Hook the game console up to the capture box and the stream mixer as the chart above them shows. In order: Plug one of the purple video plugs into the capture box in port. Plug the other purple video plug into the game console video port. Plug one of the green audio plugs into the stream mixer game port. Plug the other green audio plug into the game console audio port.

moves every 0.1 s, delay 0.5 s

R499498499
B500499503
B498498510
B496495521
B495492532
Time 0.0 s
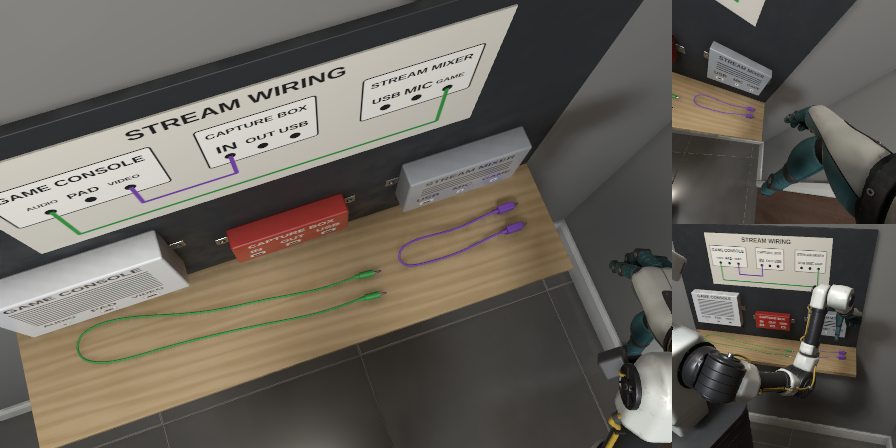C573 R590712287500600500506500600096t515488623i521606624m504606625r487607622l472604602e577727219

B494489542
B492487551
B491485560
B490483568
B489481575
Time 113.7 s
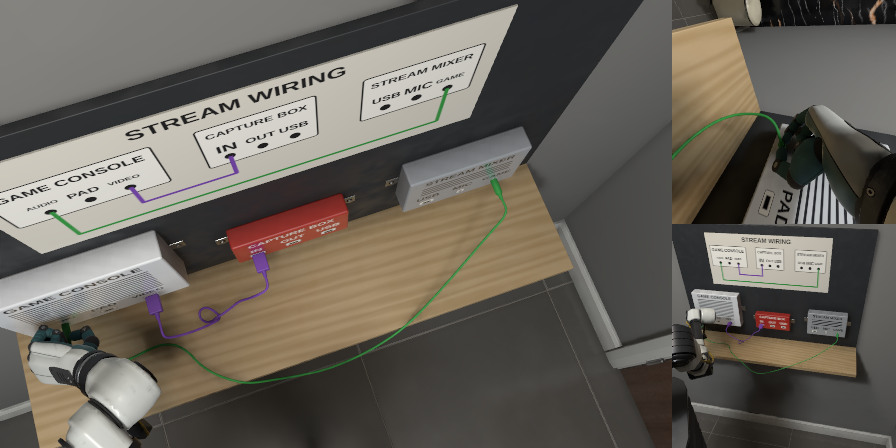C573 R393766288475564573405500468001t520534606i519556608m507545563r490543556l478542551e475742202

R499501507
R500499508
R499497508
R498497508
hold
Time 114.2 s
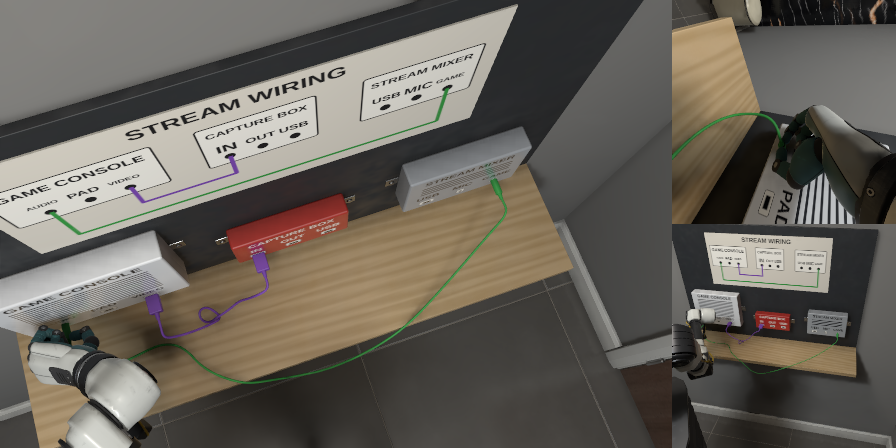C573 R393766288475563573405500468001t520534606i519556608m507545563r490543556l478542551e475743201

R498499507
R498499507
hold
hold
R498498506
R499497505
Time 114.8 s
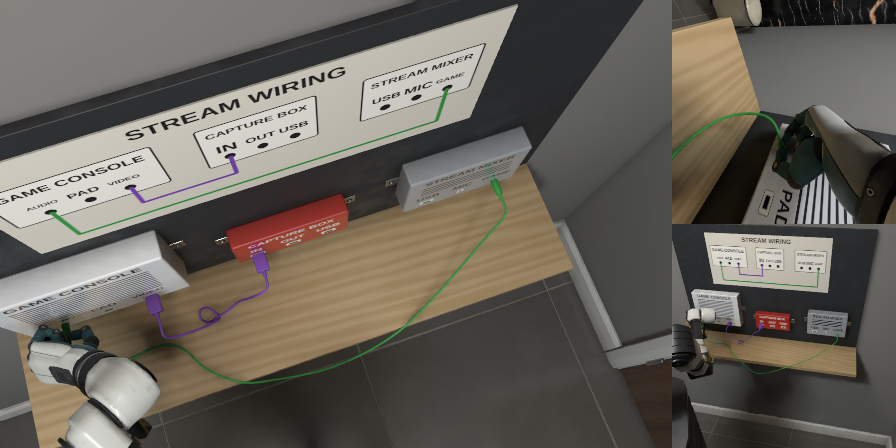C573 R393766289475564573405500468001t520534606i519556608m507545563r490543556l478542551e475742202

R498498505
R497499505
R497501506
R498502507
R499501507
R500499507
R499498507
R498497507
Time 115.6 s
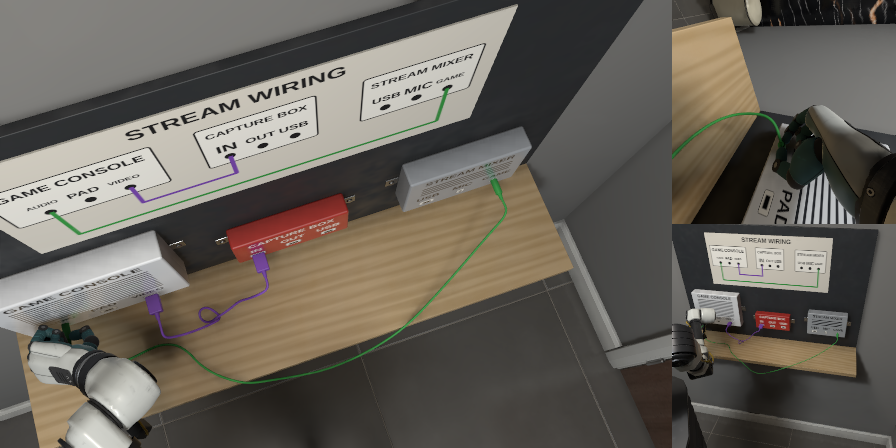C573 R393766289475563573405500468001t520534606i519556608m507545563r490543556l478542551e475743201

R498498507
R498499507
hold
hold
R499499503
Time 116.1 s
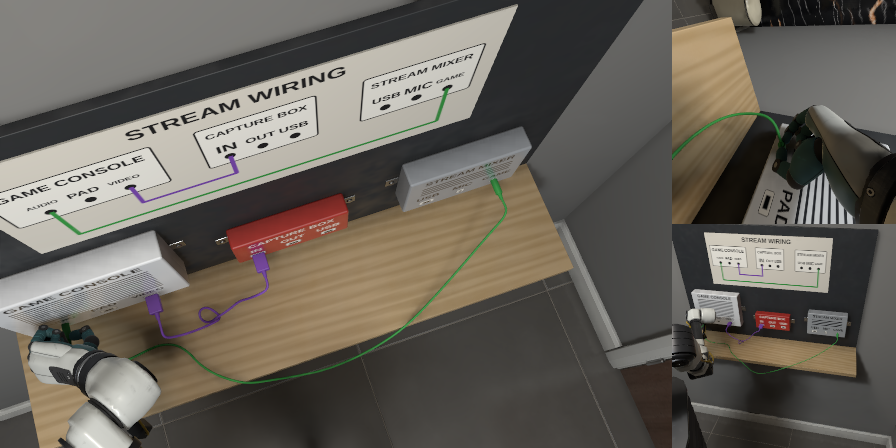C573 R393766289475564573405500468001t520534606i519556608m507545563r490543556l478542551e475743202

R500499499
R500499498
R500499497
R500499500
R499499503t502521486i504480485
hold
